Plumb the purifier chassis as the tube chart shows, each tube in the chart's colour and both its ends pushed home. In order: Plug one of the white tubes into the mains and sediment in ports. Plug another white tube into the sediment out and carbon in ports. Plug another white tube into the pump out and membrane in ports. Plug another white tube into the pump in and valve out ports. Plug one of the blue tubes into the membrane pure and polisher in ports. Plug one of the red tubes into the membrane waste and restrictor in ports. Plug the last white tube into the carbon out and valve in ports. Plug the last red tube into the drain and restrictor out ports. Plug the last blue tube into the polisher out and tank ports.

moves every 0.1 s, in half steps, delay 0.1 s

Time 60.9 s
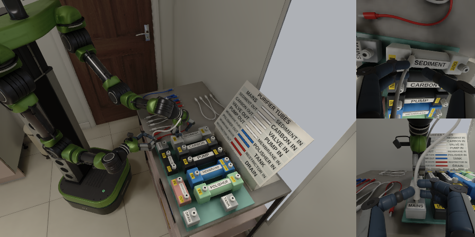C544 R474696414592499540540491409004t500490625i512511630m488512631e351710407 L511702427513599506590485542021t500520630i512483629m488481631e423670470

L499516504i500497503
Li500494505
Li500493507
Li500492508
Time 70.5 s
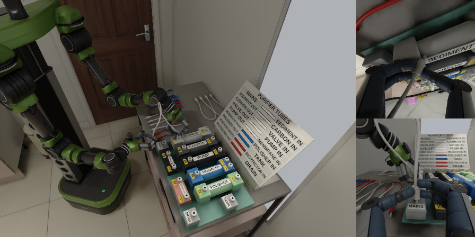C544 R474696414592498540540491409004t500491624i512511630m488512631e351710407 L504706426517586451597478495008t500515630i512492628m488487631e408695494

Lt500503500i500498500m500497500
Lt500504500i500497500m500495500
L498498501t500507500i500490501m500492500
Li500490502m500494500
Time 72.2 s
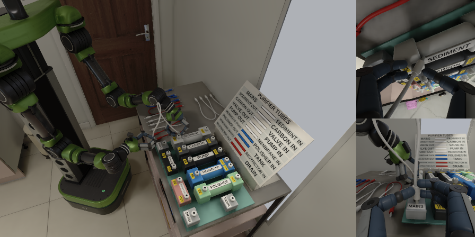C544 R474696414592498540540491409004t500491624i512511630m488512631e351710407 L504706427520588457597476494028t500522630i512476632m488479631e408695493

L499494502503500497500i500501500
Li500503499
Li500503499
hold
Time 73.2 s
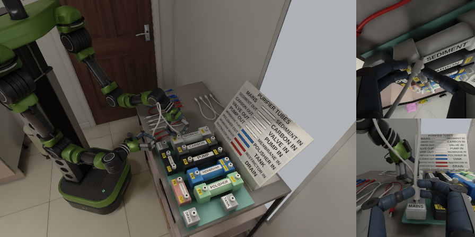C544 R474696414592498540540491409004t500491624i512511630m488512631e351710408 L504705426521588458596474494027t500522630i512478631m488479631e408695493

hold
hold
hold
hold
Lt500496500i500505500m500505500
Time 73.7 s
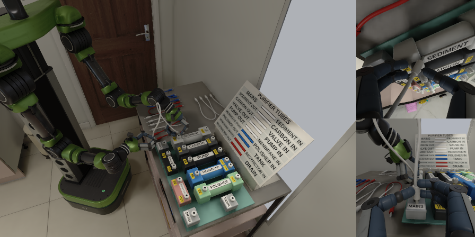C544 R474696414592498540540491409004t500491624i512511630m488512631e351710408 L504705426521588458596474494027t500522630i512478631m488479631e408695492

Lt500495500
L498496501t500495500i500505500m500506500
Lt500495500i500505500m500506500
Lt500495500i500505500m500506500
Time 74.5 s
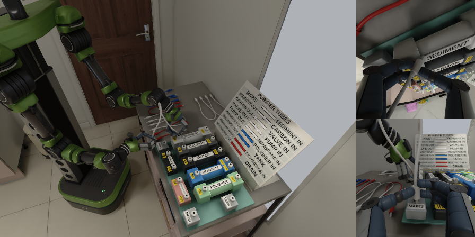C544 R474696414592498540540491409004t500491624i512511630m488512631e351710407 L504705426521588458596474494007t500513630i512488632m488490632e408695492

L500500500t500492495i500506496m500506496
Lt500486492i500511495m500510494
Lt500483489i500514493m500513492
hold
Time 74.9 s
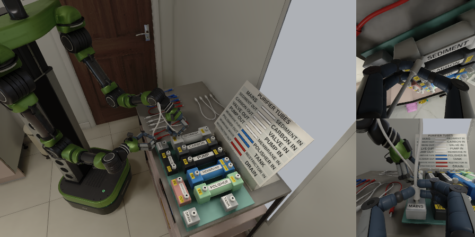C544 R474696414592498540540491409004t500491624i512511630m488512631e351710407 L504705426521588458596474494003t500509628i512487631m488491631e408695492

Lt500487491
Li500515492
Lm500505498
hold
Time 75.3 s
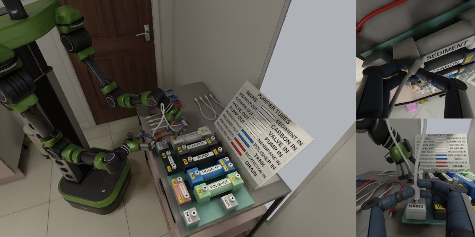C544 R474696414592498540540491409004t500491624i512511630m488512631e351710407 L504705426521588458596474494000t500508627i512487632m488500627e408695492

hold
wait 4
L498492501497496510500t500482486i500521487m500509494
L499484502494492519500t500480483i500523485m500511492
L501478502489490530500i500524485
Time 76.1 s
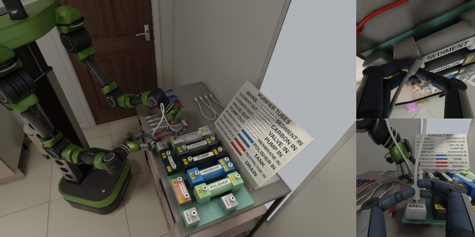C544 R474696414592498540540491409004t500491624i512511630m488512631e351710407 L504704426518589457597478495000t500507626i512486631m488502626e409694492

L501478502488488536500
L501478502486486540500t500481484
L502480501488486542500
L502480501487486544500
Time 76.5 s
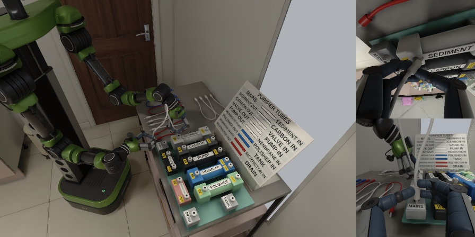C544 R474696414592498540540491409004t500491624i512511630m488512631e351710407 L504701426503588452600498503000t500506626i512486631m488503626e416689490

L502482499485486544500
L503482497485486544500
L503484497486486542500
L502484494486486542500
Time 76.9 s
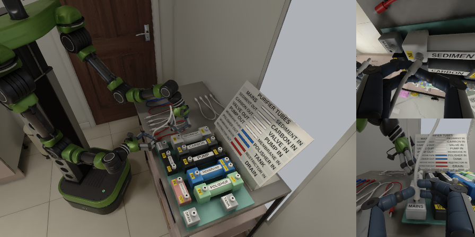C544 R474696414592498540540491409004t500491624i512511630m488512631e351710408 L504699425487582445597522510000t500506626i512486631m488503626e423683490

L502486492488486542500
L503486488488486542500
L503486488488486542500
L501488488488488534500
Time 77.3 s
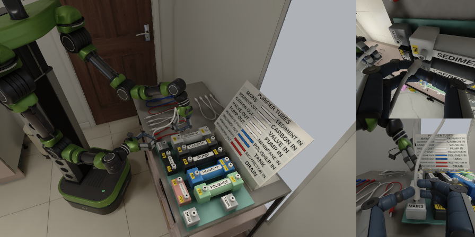C544 R474696414592498540540491409004t500491624i512511630m488512631e351710408 L505697423473574438589544515000t500506626i512486631m488503626e429676489

L501488490490490526500
L500492494493494517500
L501494498497496510500
hold
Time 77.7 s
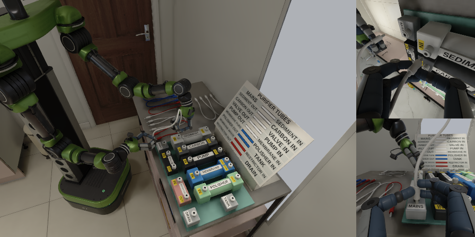C544 R474696414592498540540491409004t500491624i512511630m488512631e351710408 L505696421468568434582555516000t500506626i512486631m488503626e432673489

hold
hold
L498500499
L498506499504500501500
L496514499506500502500
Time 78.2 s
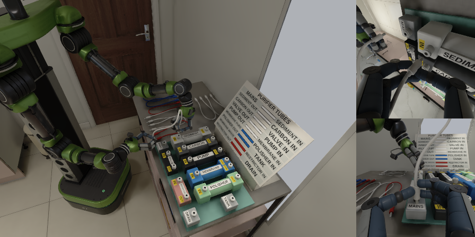C544 R474696414592498540540491409004t500491624i512511630m488512631e351710408 L505696421468567434581556517000t500506626i512486631m488503626e433672489

L496518499506500502500
L498520499
L498522501
L498524501
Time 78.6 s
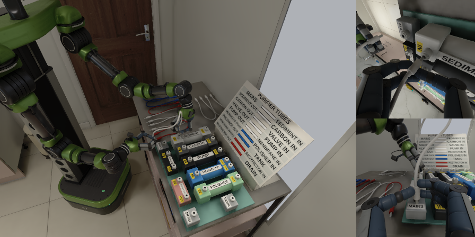C544 R474696414592498540540491409004t500491624i512511630m488512631e351710408 L505699421467569436581556518000t500506626i512486631m488503626e433672488

L498524501
L498522501
hold
L498512501t500484488
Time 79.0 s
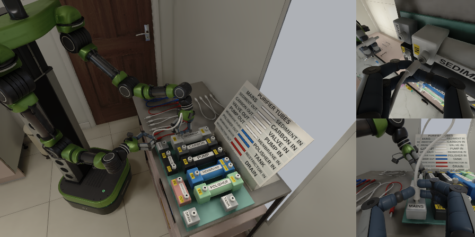C544 R474696414592498540540491409004t500491624i512511630m488512631e351710408 L505701421467569436581556518000t500502622i512486632m488503625e432672489

hold
Lt500487491i500525484
L499508504
L499510504
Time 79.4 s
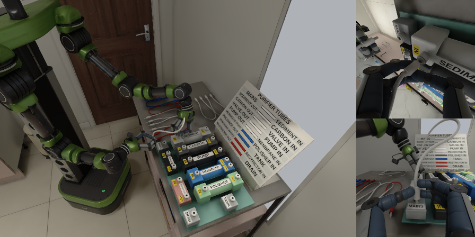C544 R474696414592498540540491409004t500491624i512511630m488512631e351710407 L505702421467569436581556518000t500500621i512486632m488503624e432672488

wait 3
L497508503i500524484m500509495
L498504501t500495497i500518488m500502499
L498502501t500510505i500504495m500488504
L498498501t500521508i500494498m500478506
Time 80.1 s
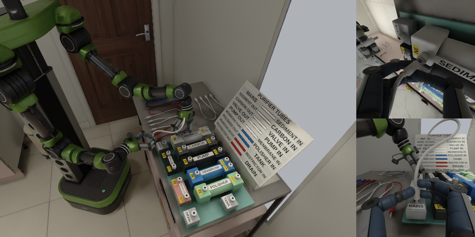C544 R474696414592498540540491409004t500491624i512511630m488512631e351710407 L505701421467569436581556518000t500502622i512486632m488500625e432672488

L496496501499498496500t500522508i500493498m500479505
L495492503498496491500t500519505i500492499m500481503
L495484503499492483500t500507501i500495500m500492501
L493482502499488475500t500501500i500499500m500498500
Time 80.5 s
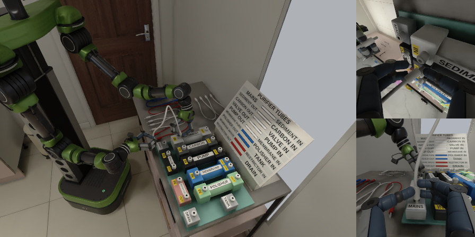C544 R474696414592498540540491409004t500491624i512511630m488512631e351710408 L505701421471570435583553520030t500525630i512478630m488477631e430675489

L493480502500484471500t500497500m500502500
L493480502501484469500
L495482503500486473500
L494486505500490479500
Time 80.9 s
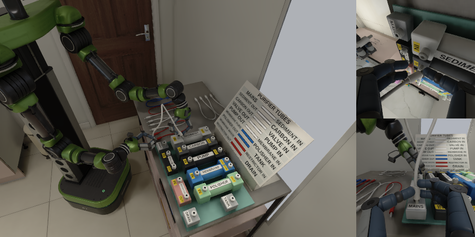C544 R474696414592498540540491409004t500491624i512511630m488512631e351710408 L505698421488574434588539527026t500522630i512479630m488479631e424682490

hold
hold
L498498501499498498500
hold
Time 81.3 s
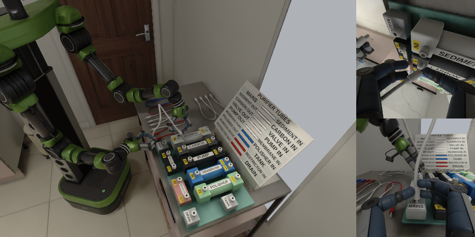C544 R474696414592498540540491409004t500491624i512511630m488512631e351710408 L505697421493574433589534529026t500522630i512479630m488479631e422684490

hold
L498498501500500500500
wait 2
R498480501t500517488i500482488m500481487 L500496506
R497456503t500516489i500483489m500482488 L501496513
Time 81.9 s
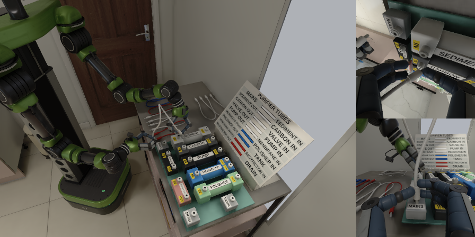C544 R474696414592498540540491409004t500491624i512511630m488512631e351710407 L505697421494574433589534529026t500522630i512479630m488479631e422684490

R499416504t500515490i500484490m500482489 L502494523
R499382504t500515491m500483489 L501492532502500501500
R499352496500500500500 L502490542
R500334492t500514491i500485490m500484490 L504490551
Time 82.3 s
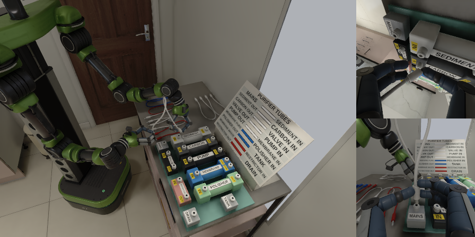C544 R474681414592498540540491409004t500490625i512511631m488512631e354709406 L505696425493574433589534530026t500522630i512479630m488479631e422685492

R498324501 L507490562502500501500
R491328523499496498500t500514491i500485491 L507490571
R481350567496492493500 L506492579501500502500
R471378606491486487500 L507492583501500502500
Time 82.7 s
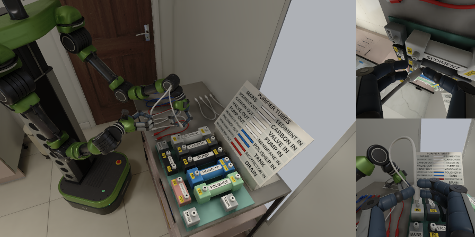C544 R474654416591498541541490409004t500490625i512511631m488512631e366706402 L506695435493575434589534530026t500522630i512479630m488479631e422686496

R464408639486482483500 L506494587503500503500
R464426654483478479500 L506496589
R469432658479476473500 L504498588
R480430655474476468500 L506500587502500501500
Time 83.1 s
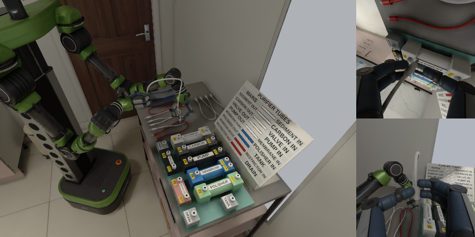C544 R469642436587494549547480414004t500490625i512511631m488512631e370705405 L508695447492576435589535530026t500522630i512479630m488479631e423687500

R495424648470476460500 L506502587
R512422641465476455500 L504502587504498501500
R529422629459476449500 L504502587
R547422618454478443500 L502502588
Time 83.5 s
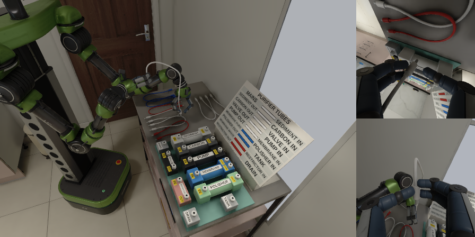C544 R470629461576485563550452428004t500490625i512511631m488512631e385699413 L509695463493576436588535531026t500522630i512479630m488479631e423688508

R564428604451478440500 L502504588502498499500
R576434589447480437500 L502504586
R589442575445480436500 L502504586502498499500
R598448566445482436500 L502504586
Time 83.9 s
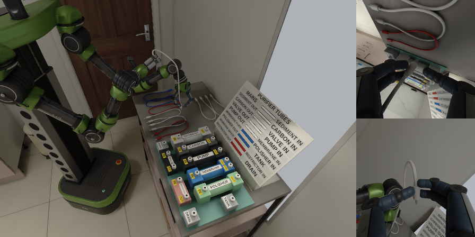C544 R481619477563481576535421451004t500490625i512511631m488512631e402685420 L510696476494577436588534533026t500522630i512479630m488479631e423690514

R604454559444482436500 L500504585504498499500
R610460552444484436500 L500504585
R613468549443484438500 L498504585
R614474545441486437500 L499504583502498499500
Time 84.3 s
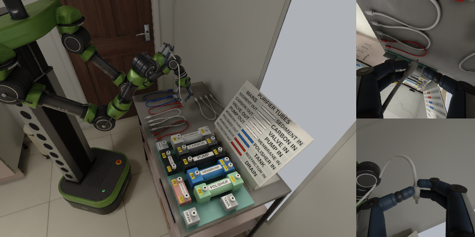C544 R498612487548486586507402480004t500490625i512511631m488512631e416668426 L510697490494578438588534534026t500522630i512479630m488479631e422690519

R614480543441488437500 L498504579
R613486543439488437500 L497504574502498499500
R609494540439490439500 L497504568
R605502539437490438500 L497504562502498499500
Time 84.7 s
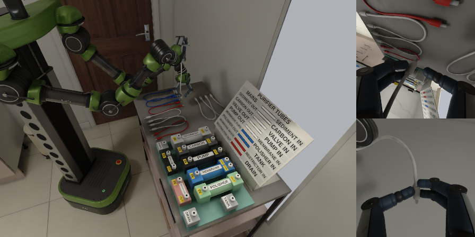C544 R516610494539500592474404511004t500490625i512511631m488512631e425649431 L510698502495579438588533535026t500522630i512479630m488479631e422690525

R596510536438492441500 L499502556
R585518531441492444500 L498502551502498499500
R562538522453496455500 L497500545
R542558512466498467500 L497500539502498501500
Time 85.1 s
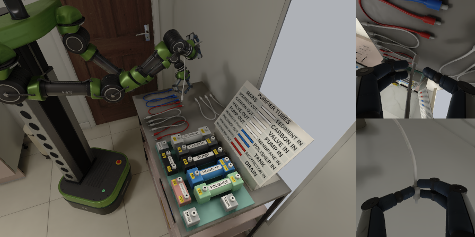C544 R530613500536517592446424536004t500490625i512511631m488512631e428633436 L510699511496579439588532536026t500522630i512479630m488479631e421690528

R522570504 L497500532
R509568498t500512493i500486491m500485491 L499500527
R501558498t500509496i500489494m500488493 L498500520
R497544497 L498498514501500498500
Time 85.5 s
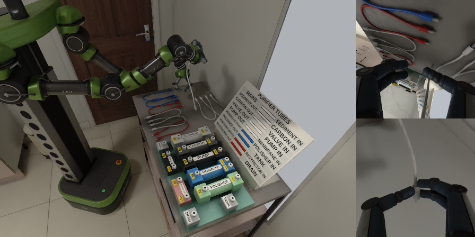C544 R533623501537522590441431542005t500490625i512511631m488512631e427638437 L510699516496579439587532537026t500522630i512479630m488479631e422690530

R496528499 L497498510
hold
hold
R497500497
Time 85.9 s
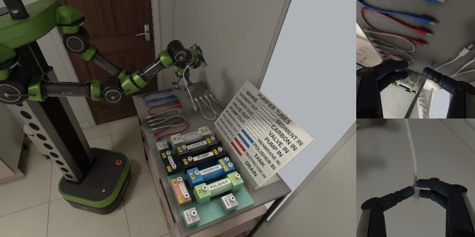C544 R533627501538522590441431542005t500489626i512511631m488512631e426640437 L510699517497579439587532537026t500522630i512479630m488479631e421690531

hold
hold
hold
hold
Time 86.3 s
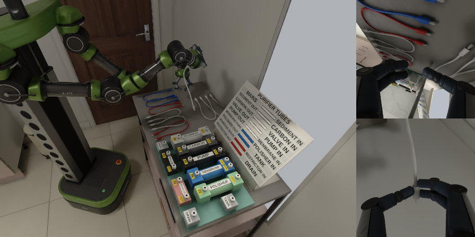C544 R533627501538522590441431542005t500489626i512511631m488512631e426640437 L510699517497579439587532537026t500522630i512479630m488479631e421690531

R495498494 L497496495
hold
hold
R495496496 L497498497
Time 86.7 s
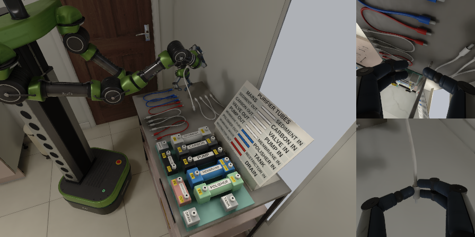C544 R533627501538522590441431542005t500489626i512511631m488512631e426641437 L510699517497579439587532537026t500522630i512479630m488479631e421690530

hold
hold
hold
L507508490497500495500
L518520480492500491500
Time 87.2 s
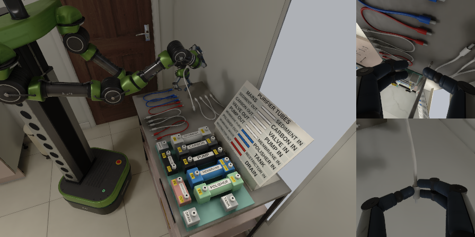C544 R533627501538522590441431542005t500489626i512511631m488512631e426641437 L511699516497579439588531537026t500522630i512479630m488479631e421690530

L532538470485498481500
L540550462477498472500
L546558455470498466500
L549560454465498463500
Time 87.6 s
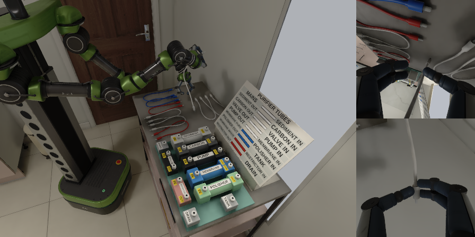C544 R533627500538522590441431542005t500489626i512511631m488512631e426641437 L517706511506572431591525534026t500522630i512479630m488479631e418693529

L550560450467498463500
L548558449470498466500
L544548448478498475500
L535538450
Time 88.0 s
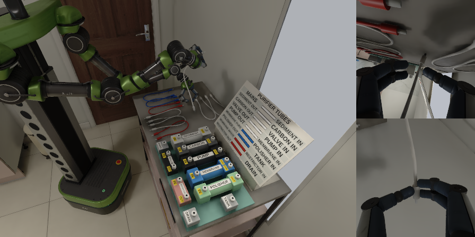C544 R533627501538522590441431542005t500489626i512511631m488512631e426641437 L525715503518558421594514531026t500522630i512479630m488479631e414696528

L525528455
L517518463
L511510476
L506504485501500498500
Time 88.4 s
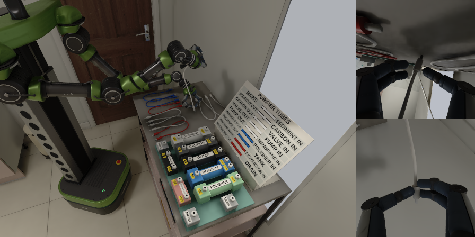C544 R533627500538522590441431542005t500489626i512511631m488512631e426641437 L529719497520555419594512531026t500522630i512479630m488479631e415695526

hold
hold
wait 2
L500496492
L504496487
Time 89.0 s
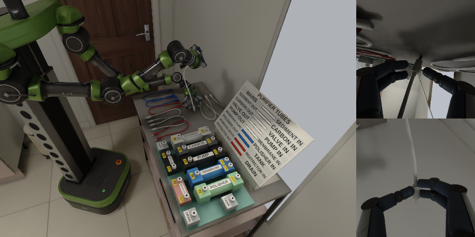C544 R533627501538522590441431542005t500489626i512511631m488512631e426641437 L530720496520555419594511531026t500522630i512479630m488479631e416695526

L504496487
hold
hold
L497498497
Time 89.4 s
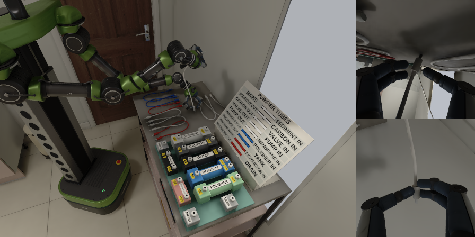C544 R533627500538522590441431542005t500489626i512511631m488512631e426641437 L530719495520555419594511531026t500522630i512479630m488479631e416694525

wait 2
Lt500494500i500504501m500505500
L497500497
Lt500494500i500505500m500505500
Lt500494500i500505500m500505500
